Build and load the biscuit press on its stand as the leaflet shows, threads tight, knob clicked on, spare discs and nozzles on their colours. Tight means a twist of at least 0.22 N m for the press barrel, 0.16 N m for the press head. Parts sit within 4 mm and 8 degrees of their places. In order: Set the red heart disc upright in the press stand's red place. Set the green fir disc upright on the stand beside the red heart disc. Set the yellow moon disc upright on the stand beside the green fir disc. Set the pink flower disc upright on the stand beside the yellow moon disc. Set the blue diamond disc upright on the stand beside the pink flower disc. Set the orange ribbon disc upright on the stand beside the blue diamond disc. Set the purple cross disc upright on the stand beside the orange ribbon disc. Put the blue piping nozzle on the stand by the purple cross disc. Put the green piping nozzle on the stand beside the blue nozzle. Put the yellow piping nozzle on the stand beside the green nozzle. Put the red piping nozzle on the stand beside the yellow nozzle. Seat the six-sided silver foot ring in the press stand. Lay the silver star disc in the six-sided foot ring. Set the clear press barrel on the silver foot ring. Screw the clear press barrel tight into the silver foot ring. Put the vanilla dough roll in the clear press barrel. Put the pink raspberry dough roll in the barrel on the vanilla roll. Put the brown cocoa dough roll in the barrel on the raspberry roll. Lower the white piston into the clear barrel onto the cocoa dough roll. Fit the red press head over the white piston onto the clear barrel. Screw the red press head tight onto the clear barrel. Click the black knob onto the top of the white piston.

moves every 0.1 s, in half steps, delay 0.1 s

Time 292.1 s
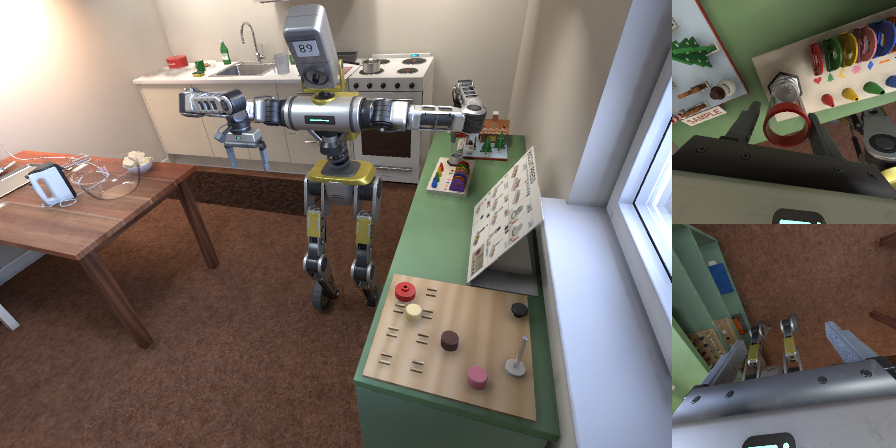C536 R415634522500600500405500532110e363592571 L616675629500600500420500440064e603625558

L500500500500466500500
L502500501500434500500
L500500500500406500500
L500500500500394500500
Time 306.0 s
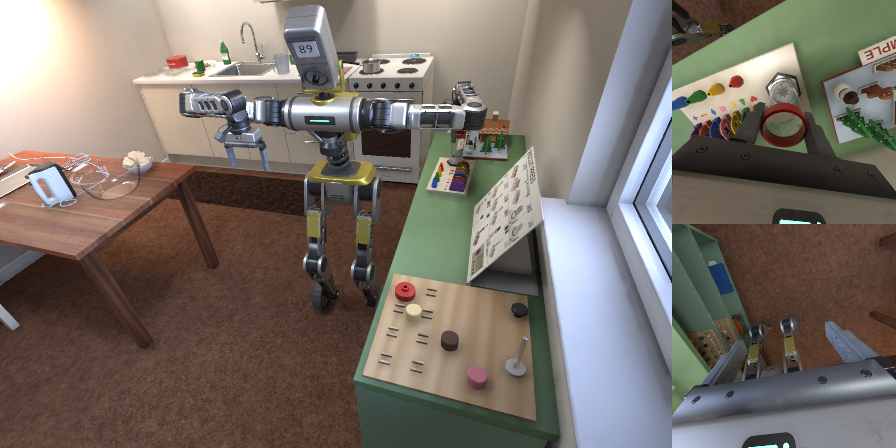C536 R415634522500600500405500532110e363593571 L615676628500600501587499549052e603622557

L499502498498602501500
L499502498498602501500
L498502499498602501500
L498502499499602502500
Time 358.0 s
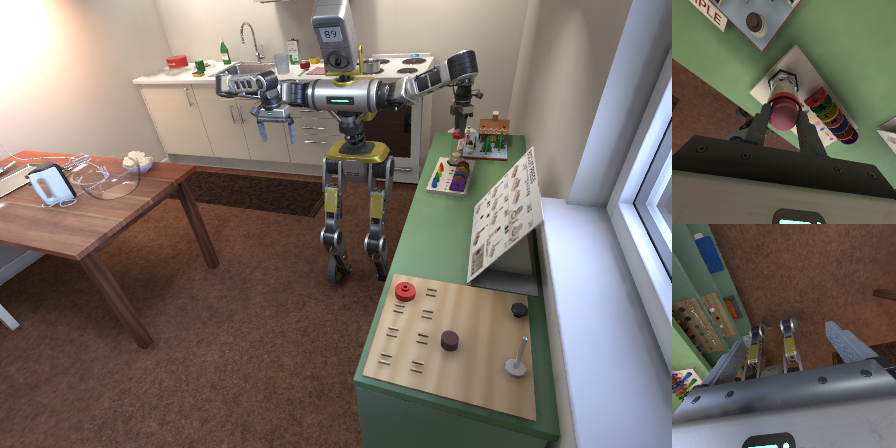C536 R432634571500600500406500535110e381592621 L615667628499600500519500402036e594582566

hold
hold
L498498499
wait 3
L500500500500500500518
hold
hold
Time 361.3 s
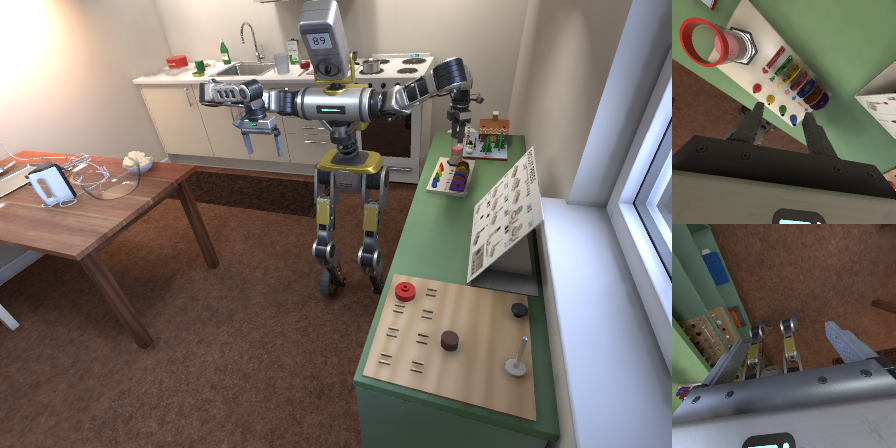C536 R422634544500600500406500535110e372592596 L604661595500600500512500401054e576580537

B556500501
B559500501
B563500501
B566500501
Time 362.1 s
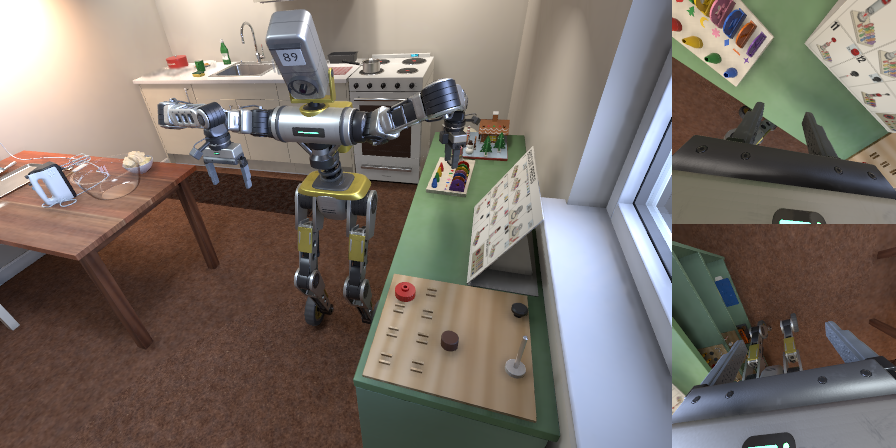C536 R405634496500600500406500534110e354592545 L586661548500600500513500401054e558580487

B574500501
B575500501
B575500501
B575500501
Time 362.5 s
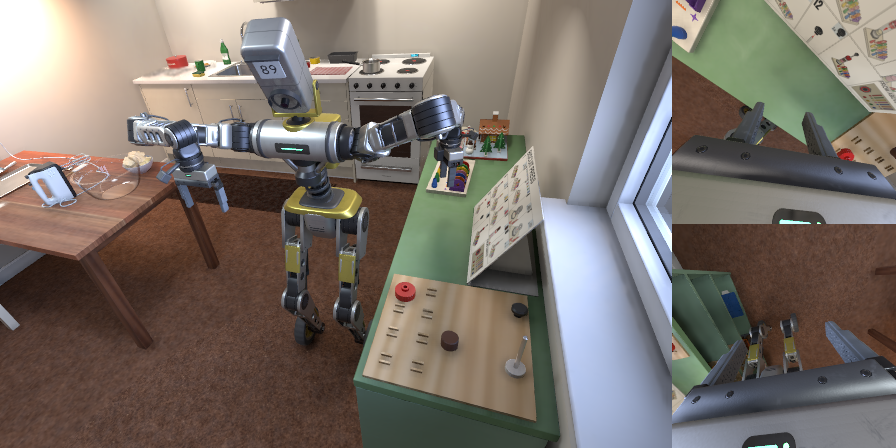C536 R395634465500600500406500534110e343592515 L576661519500600500513500401054e548580457

B574500501
B574500501
B572500501
B571500501
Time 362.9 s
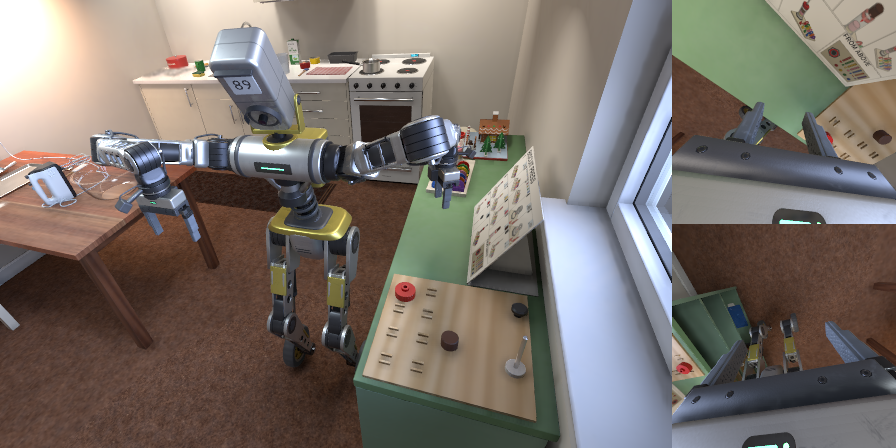C536 R383634431500600500406500533110e333592484 L564661485500600500513500401054e537580427

B569500501
B567501501
B564501501
B561500501
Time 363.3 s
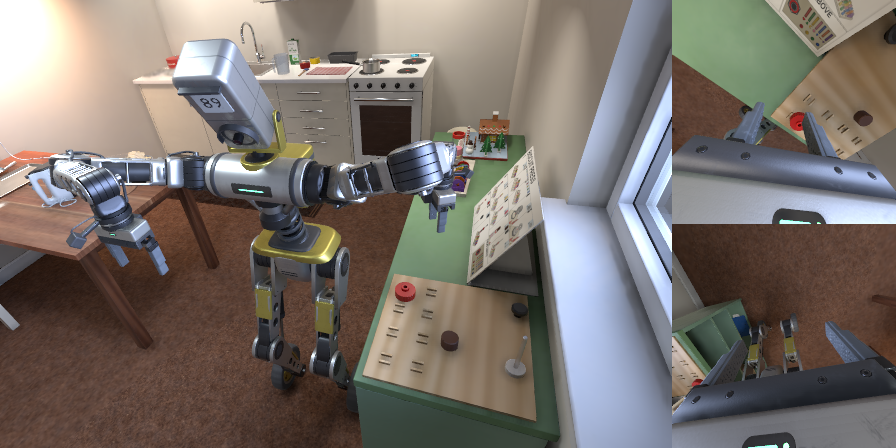C536 R374634406500600500406500533110e323592455 L555661460500600500514500401054e528580399

B557500501
B554500501
B550500501
B546500501
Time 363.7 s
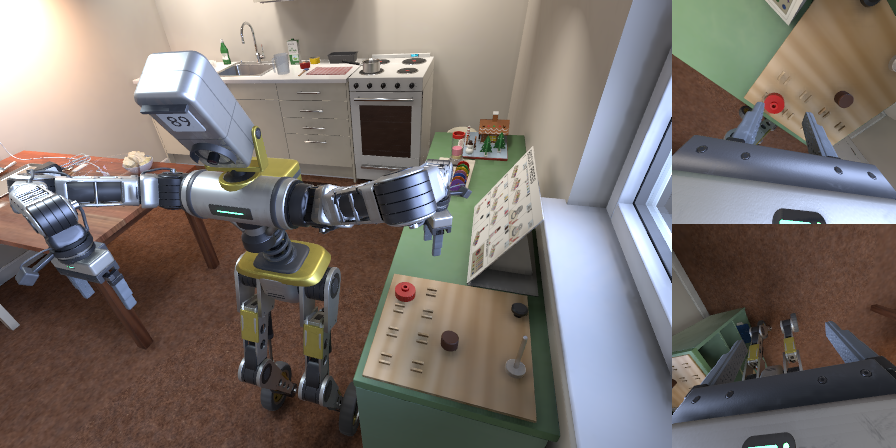C536 R366634379500600500406500533110e315592431 L546661434500600500514500401054e520580375

B542500500
B538500500
B533500500
B527500501
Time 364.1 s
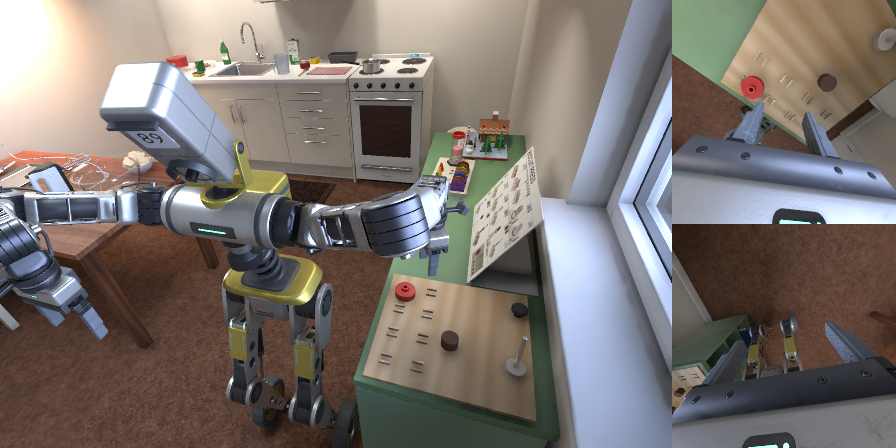C536 R360634362500600500405500533110e309592413 L540661418500600500514500401054e514580358

B522500501
B517500500
B513500500
B507500500
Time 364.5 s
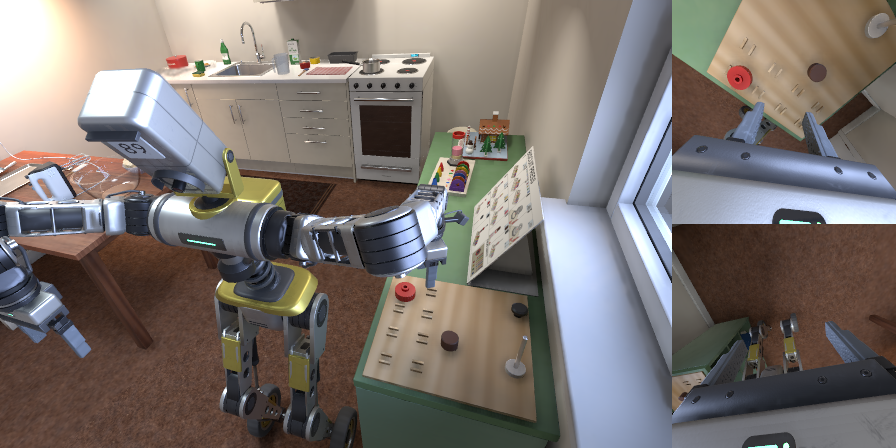C536 R357634354500600500405500533110e306592403 L537661409500600500514500401054e511580348

hold
hold
hold
hold
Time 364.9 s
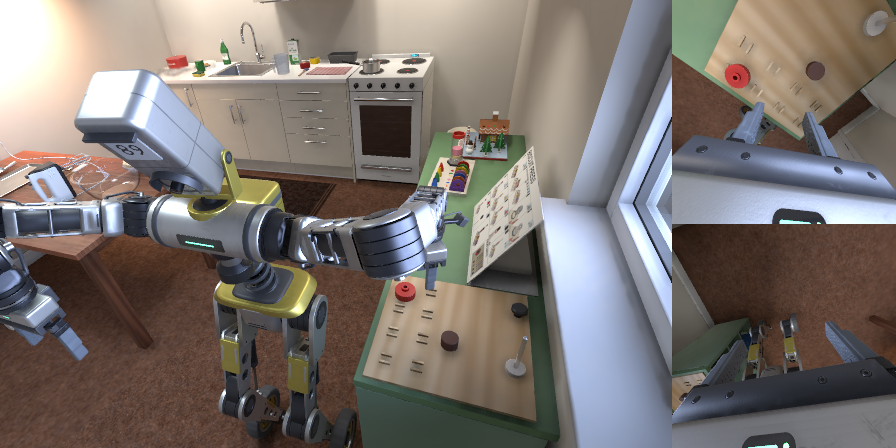C536 R357634353500600500405500533110e305592402 L537661409500600500514500401054e510580347

L507512492500504500500
L516528482500508500500
L530548467500516500500
L543566454500522500500
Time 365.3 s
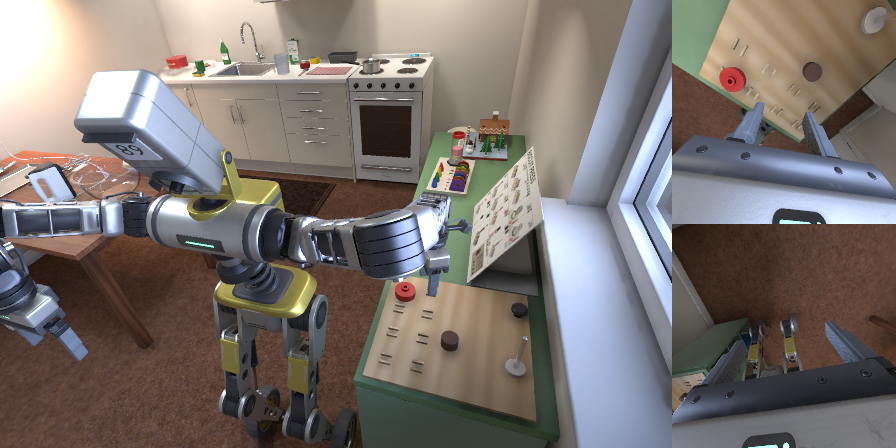C536 R357634353500600500405500533110e305592402 L539663407500600500511500401054e510580347

L547578447500524500500
L547578447501524498500
L542568456501522498500
L533554466499518498500
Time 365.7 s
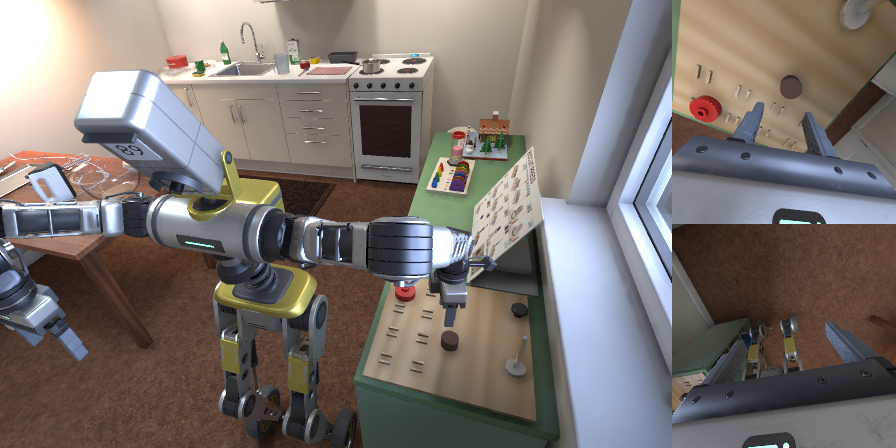C536 R357634353500600500405500533110e305592402 L548679396500600500494500400054e514583347

L523536479498512499500
L511518491500506500500
L504506499
hold
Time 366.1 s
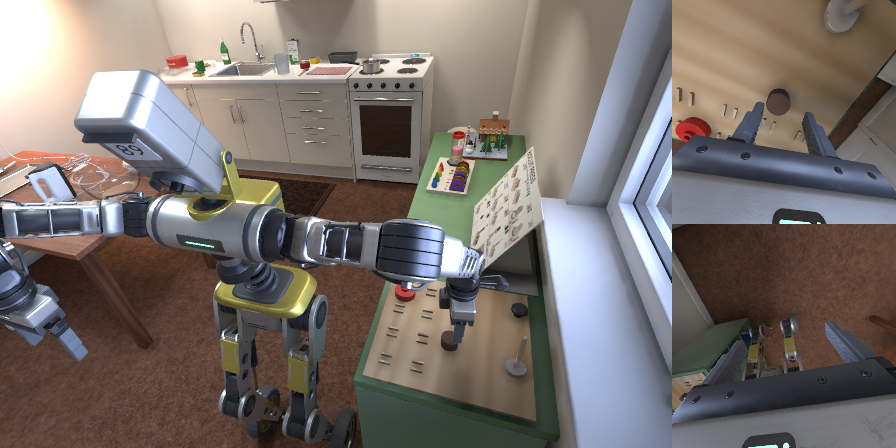C536 R357634353500600500405500533110e305592402 L553688391500600500484500401054e518586349

hold
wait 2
L498506501
L494516505e506510500
L493530508
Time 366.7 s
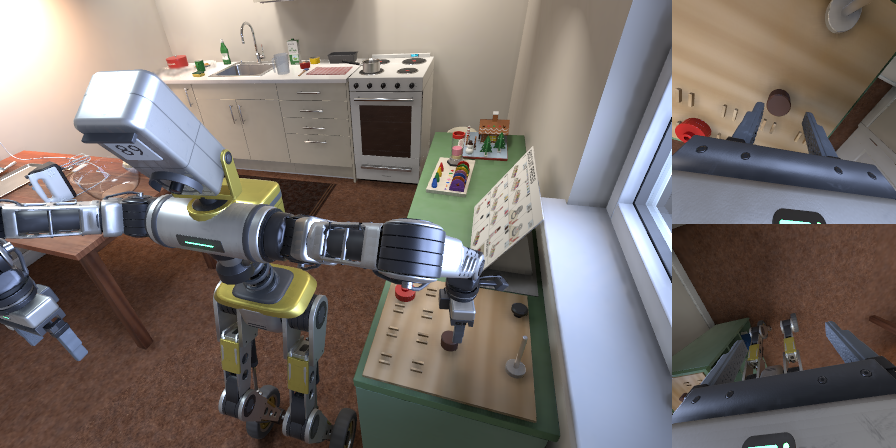C536 R357634353500600500405500533110e305592402 L553689391500600500485500401054e518586349

L493540510
L494542507
L494538505
L498528501
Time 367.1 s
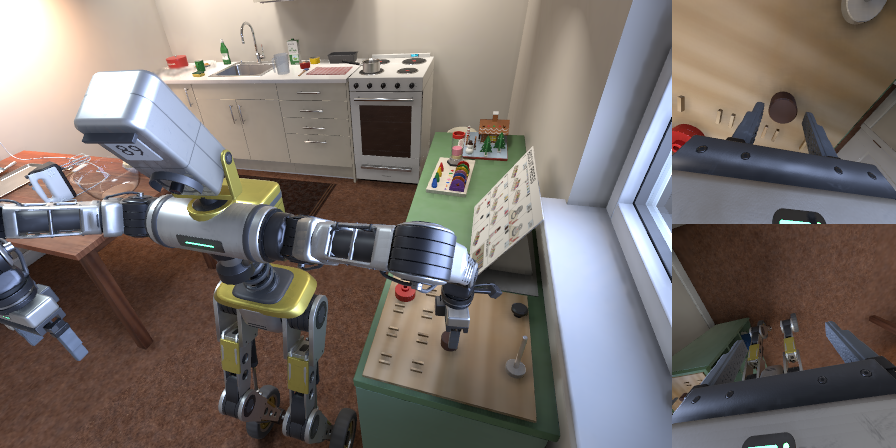C536 R357634353500600500405500533110e305592402 L552697393500600500485500401054e522590351

L500520500
L500512500
hold
hold
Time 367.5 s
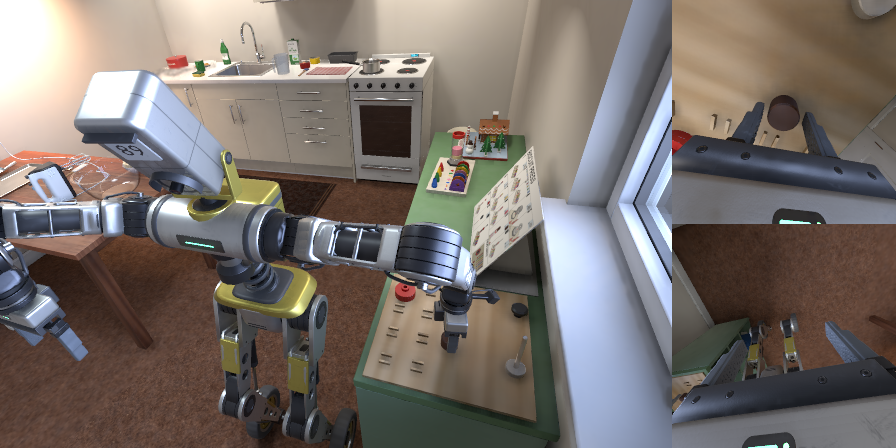C536 R357634353500600500405500533110e305592402 L552701393500600500485500401054e525592353

L500500500500500500497
L500500500500500500496
hold
L500500500500500500497
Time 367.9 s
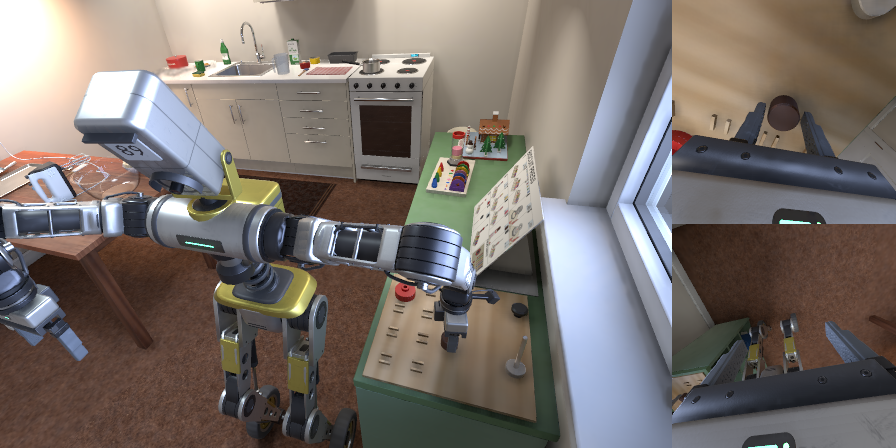C536 R357634353500600500405500533110e305592402 L552701393500600500484500401050e525592353

hold
L500500500500500500497
hold
L500500500500500500497
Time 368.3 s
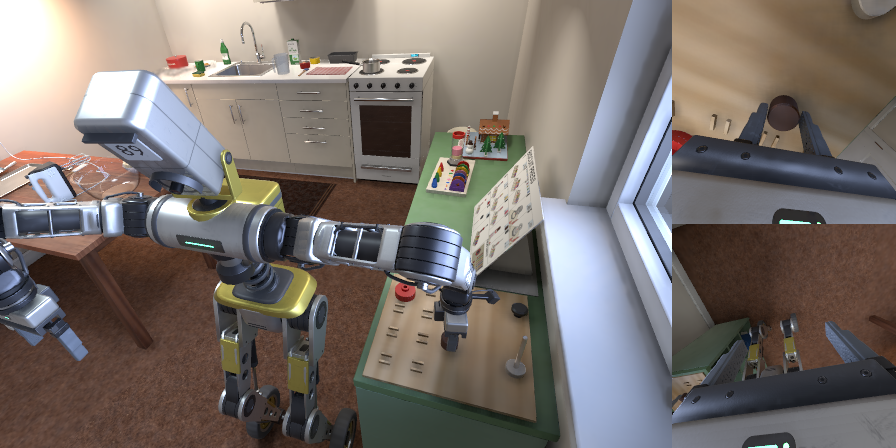C536 R357634353500600500405500533110e305592402 L552701393500600500484500401044e525592353

hold
L500500500500500500497
hold
hold
hold
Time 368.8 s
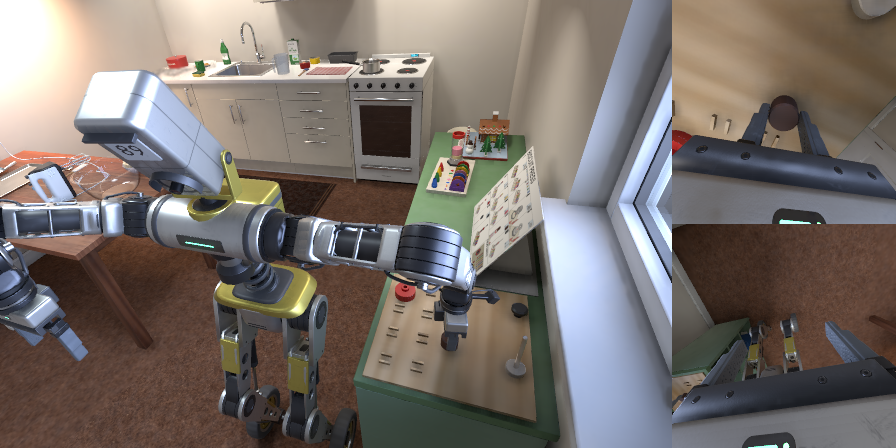C536 R357634353500600500405500533110e305592402 L552701393500600500485500401039e525592353

L500500500500500500497
L500500500500500500496
L500500500500500500508
hold
L500500500500500500508
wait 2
L500492500
L500480500
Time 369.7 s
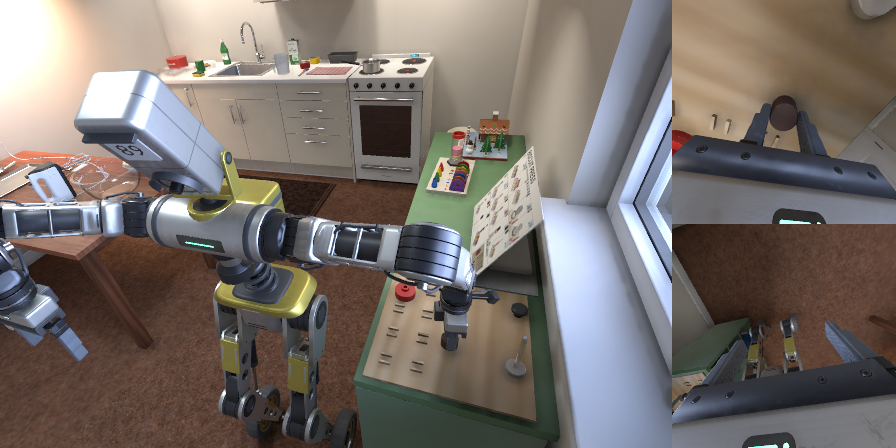C536 R357634353500600500405500533110e305592402 L552701393500600500485500401037e525592353

L495458503500502500500
L492436506500504500500
L488416511500506500500
L483404514500508500500e451468475
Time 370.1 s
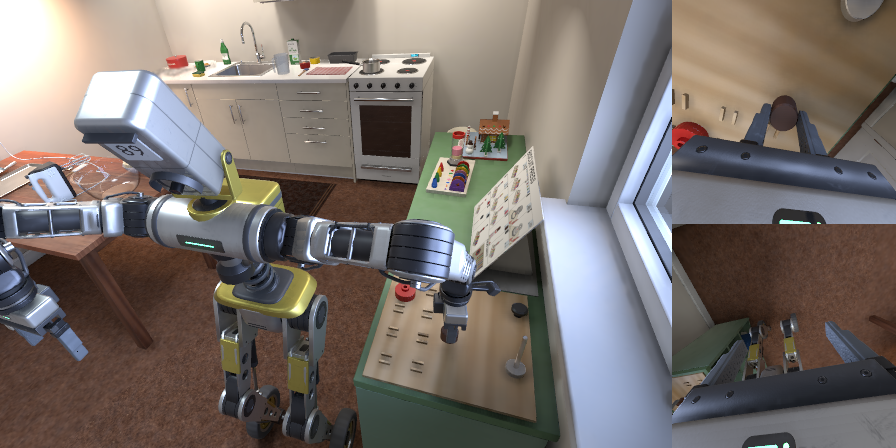C536 R357634353500600500405500533110e305592402 L551692394500600500483500401036e521588351

L481398515500510500500e448470477
L481398515500510500500e451472482
L481404515499510502500
L482412513499508502500
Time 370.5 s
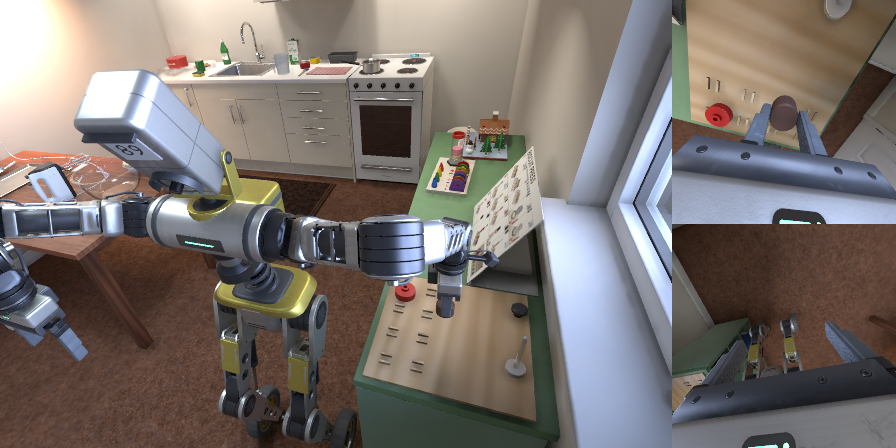C536 R357634353500600500405500533110e305592402 L548673396501600500477500403036e510580346

L486432511499506502500
L491456508
L497480503502502501500
hold
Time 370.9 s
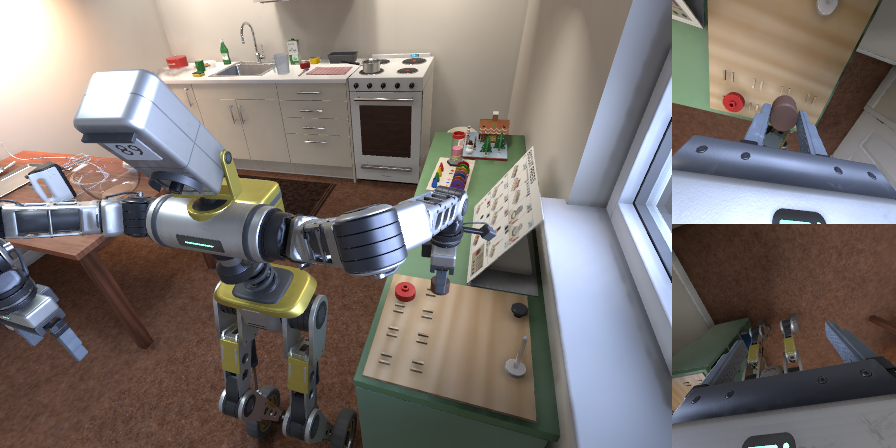C536 R357634353500600500405500533110e305592402 L544656399500600500472500404036e503576345

hold
hold
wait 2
L501500502
hold
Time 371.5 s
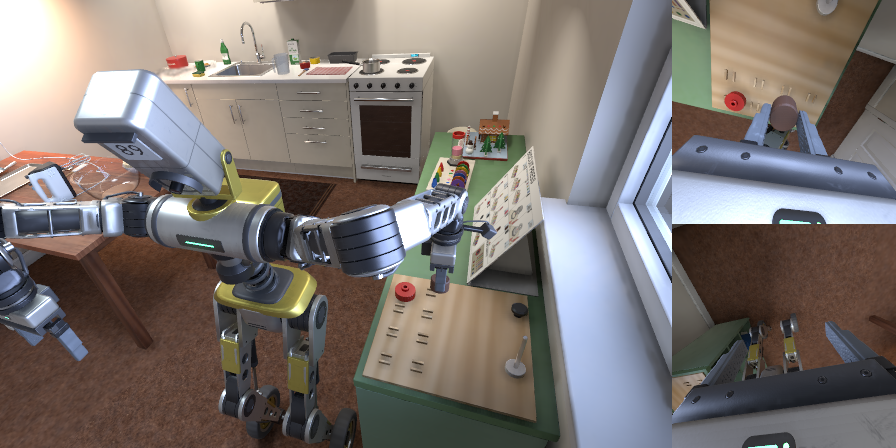C536 R357634353500600500405500533110e305592402 L544655399500600500472500404036e503576345

hold
hold
B499500500
B495500500
B490500500
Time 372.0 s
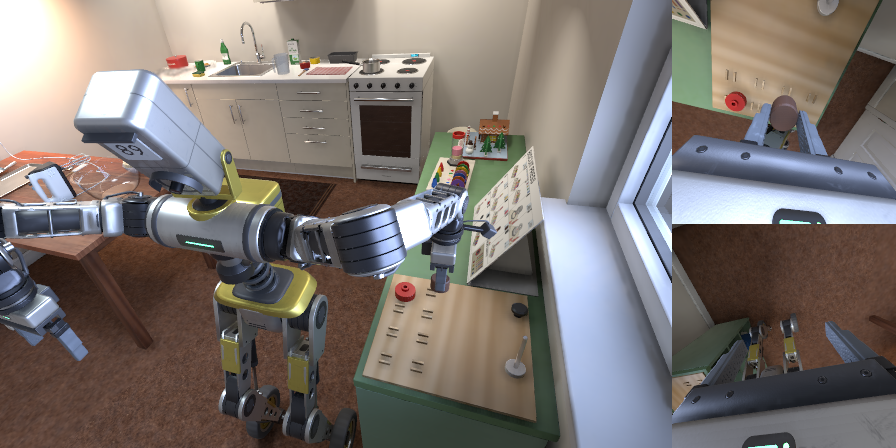C536 R357634353500600500405500533110e305592402 L544655400500600500472500404036e503576345

B484500500
B479500500
B474500500
B470500500
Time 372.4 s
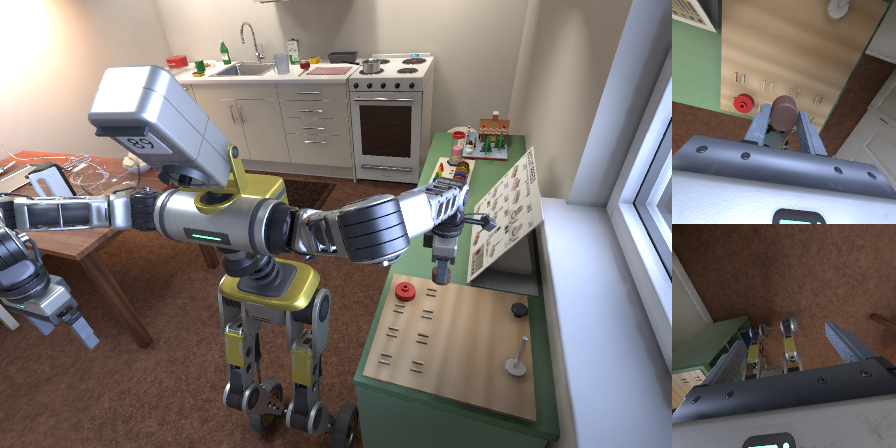C536 R359634359500600500405500533110e307592408 L546655405500600500472500404036e505576351

B465500500
B460500500
B456500501
B452500501
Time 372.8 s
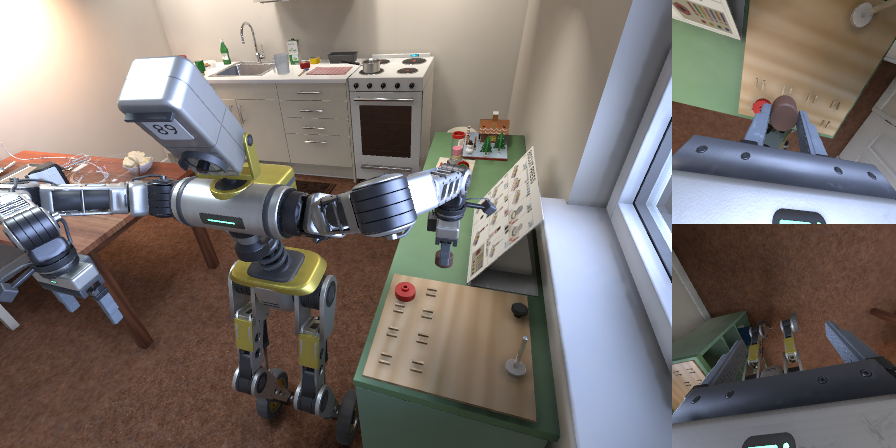C536 R364634375500600500405500533110e312592422 L552655422500600500472500404036e510576365

B448500500
B444500500
B441500500
B438500500
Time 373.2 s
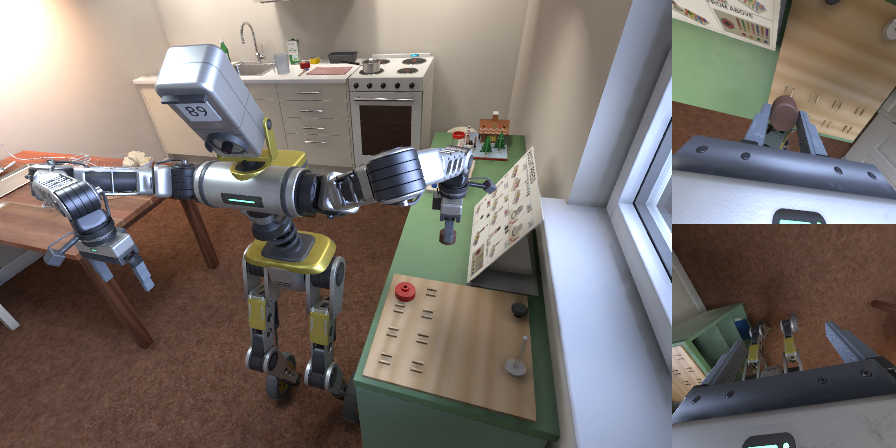C536 R372634397500600500405500532110e319592443 L559655444500600500472500404036e517576386

B435500500
B432500501
B430500501
B428500501
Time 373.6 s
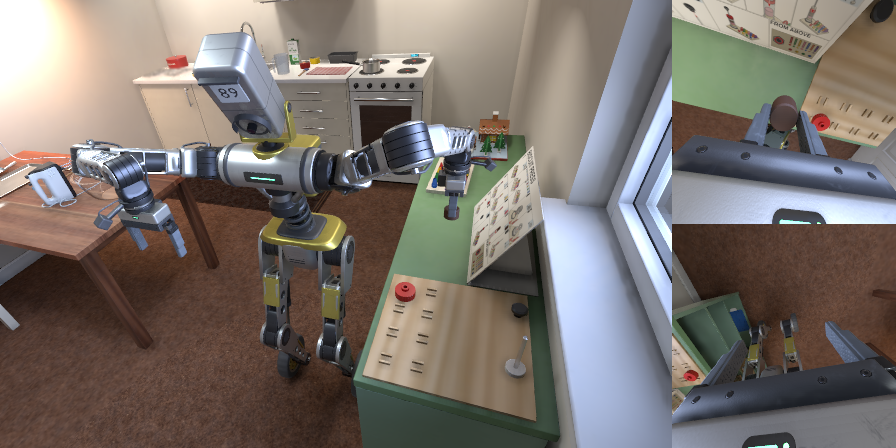C536 R381634424500600500405500532110e328592469 L568655471500600500472500404036e526576413

B427500500
B426500500
B425500500
B425500501
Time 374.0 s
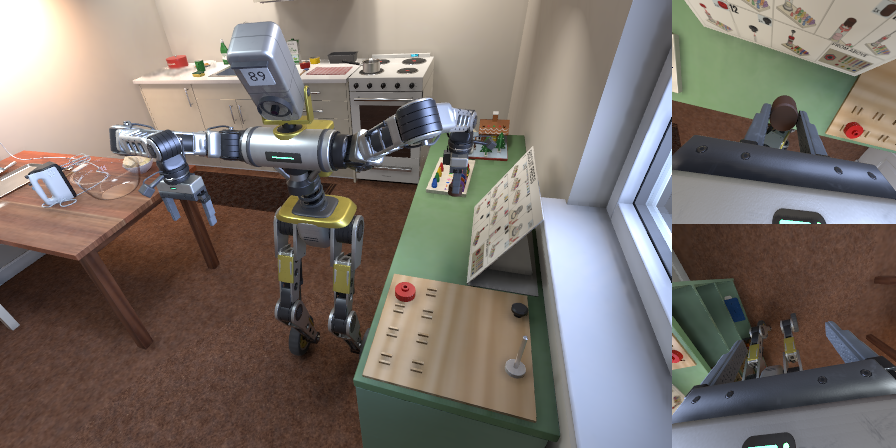C536 R392634454500600500405500532110e338592499 L579655501500600500472500404036e537576443

B425500501
B425500500
B426500500
B427500500
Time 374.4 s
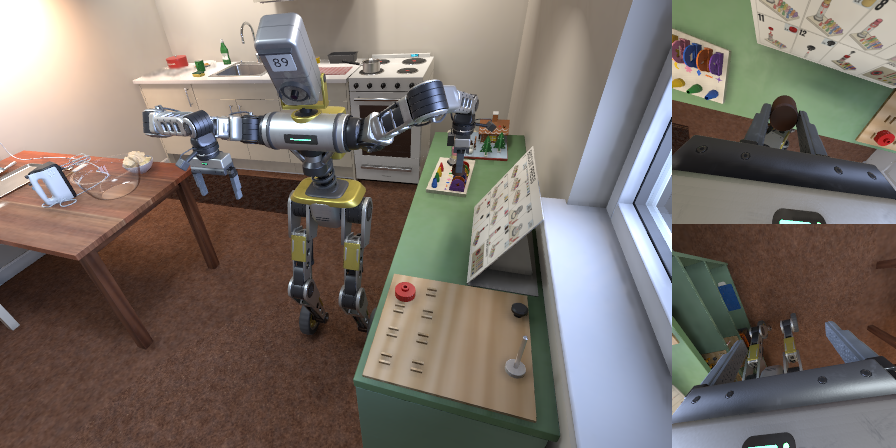C536 R402634485500600500405500532110e349592530 L589655532500600500472500404036e547576474

B429500501
B431500500
B433500500
B435500500
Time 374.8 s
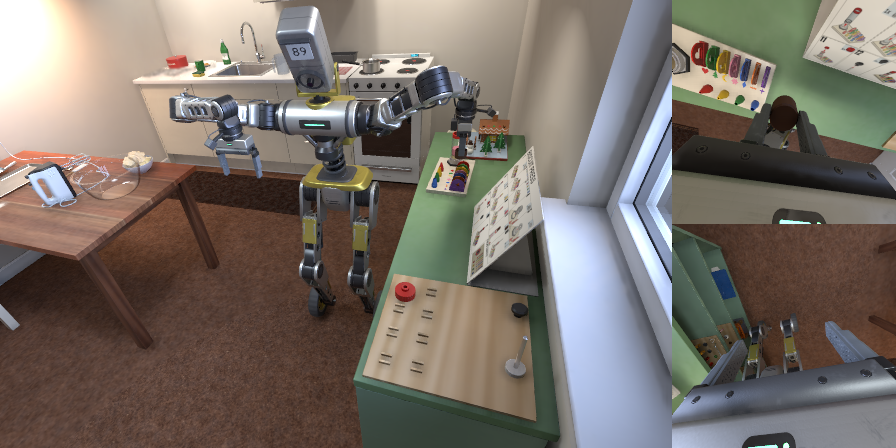C536 R412634514500600500405500532110e359592559 L599655561500600500472500404036e557576503

B438500501
B441500501
B445500500
B449500500
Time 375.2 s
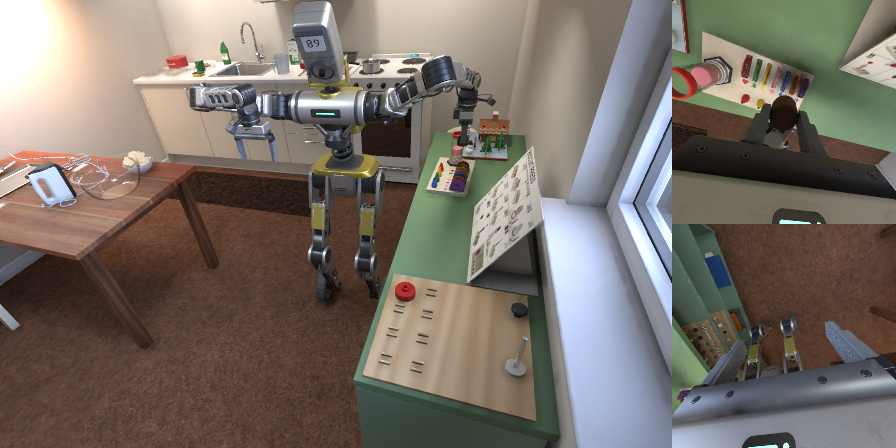C536 R420634536500600500405500532110e367592584 L606655584500600500473500404036e566576529

B452500500
B456500500
B461500500
B466500501
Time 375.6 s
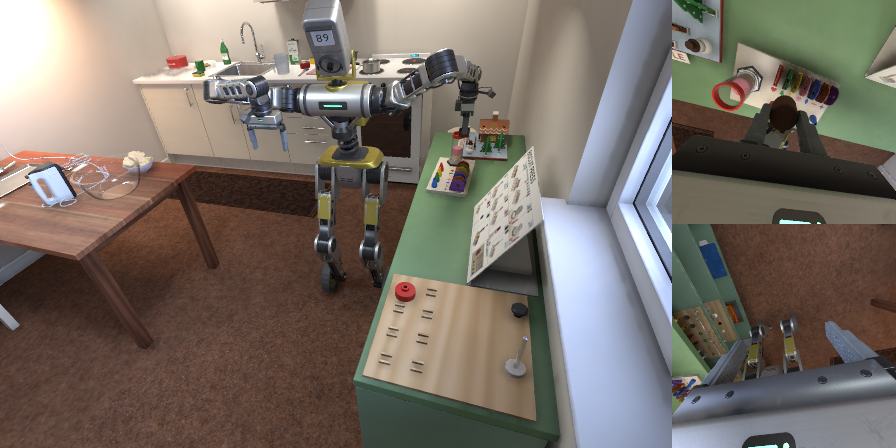C536 R427634558500600500405500532110e374592604 L614655606500600500473500404036e573576549

B471500501
B476500500
B481500500
B486500500
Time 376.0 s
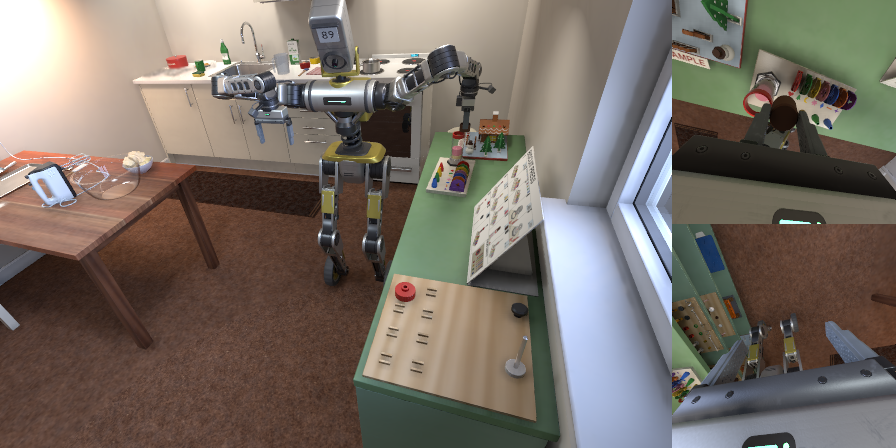C536 R431634569500600500405500532110e378592616 L618655617500600500473500404036e577576561

B491500500
B496500500
hold
hold
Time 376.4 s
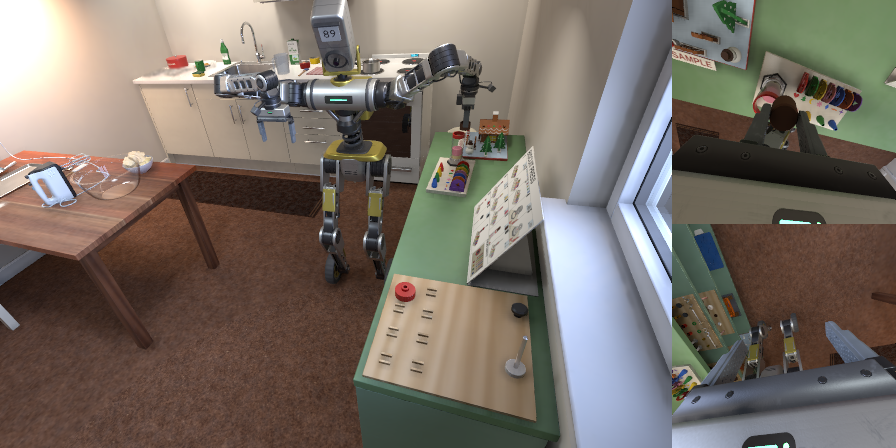C536 R432634572500600500405500532110e379592621 L619655621500600500473500404036e578576565

L495500511500502500500
L489500522500506500500
L487500532500506500500
L486500533500506500500e522508509
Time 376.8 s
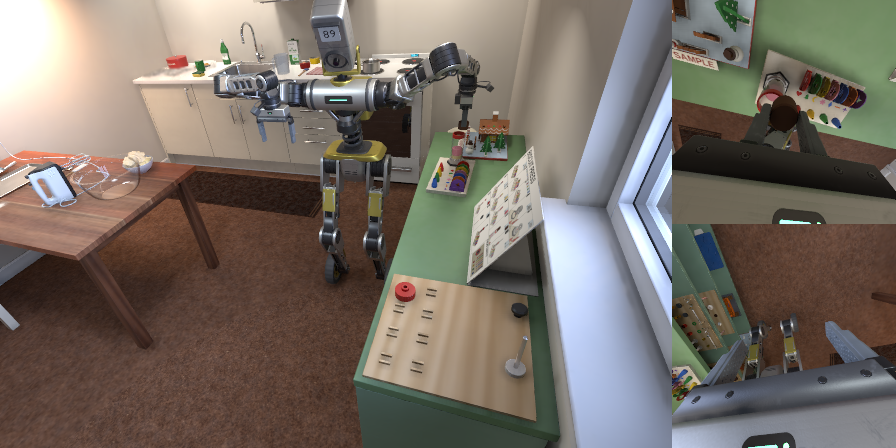C536 R432634572500600500405500532110e379592620 L617655623500600500470500405036e579576566

L490500526e522518502
L496500515e516518496
L498498506e507510498
Le502504499
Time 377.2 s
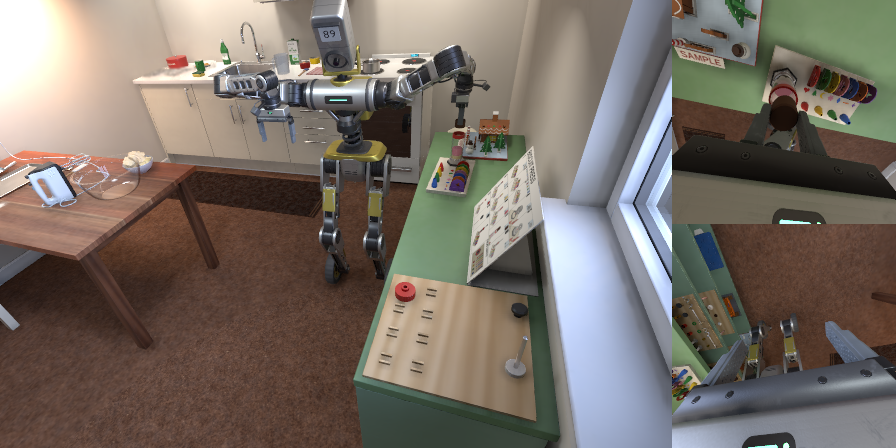C536 R432634572500600500405500532110e379592620 L615655628500600500468500405036e583578567

hold
hold
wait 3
L500506500500502500500
L500512500
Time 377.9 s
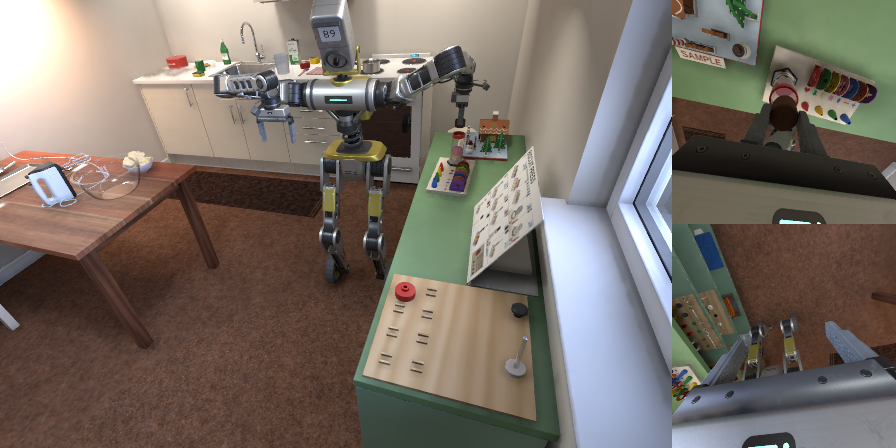C536 R432634572500600500405500532110e379592620 L615655628500600500468500405036e584579567

L500520500
L500524500
L500526500
L500522500
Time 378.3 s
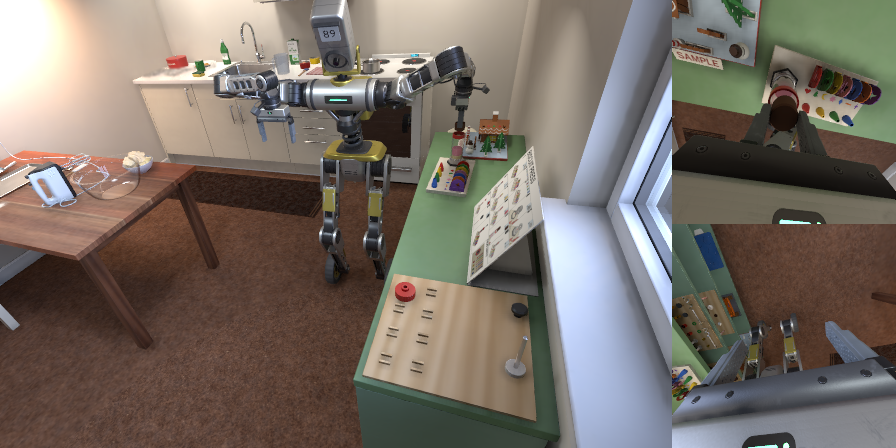C536 R432634572500600500405500532110e379592620 L615658628500600500467500406036e585579568

L500522500
L500522500
L500522500
L500518500
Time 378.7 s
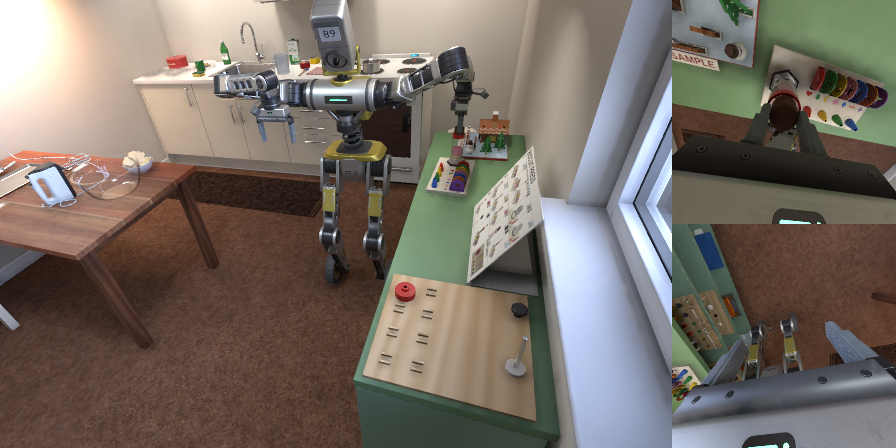C536 R432634572500600500405500532110e379592620 L615664628500600500467500405036e587580569

L500512500
L500506500
hold
hold
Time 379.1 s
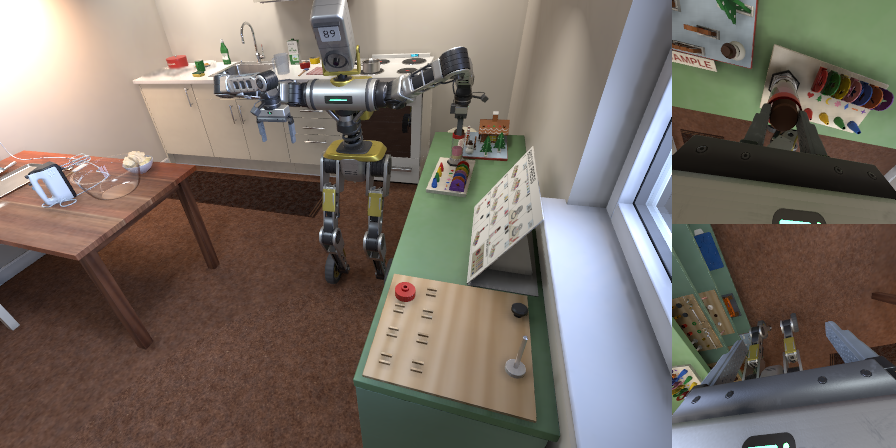C536 R432634572500600500405500532110e379592620 L615667628500600500467500405036e588580570

hold
L500500500500500500517
hold
hold
hold
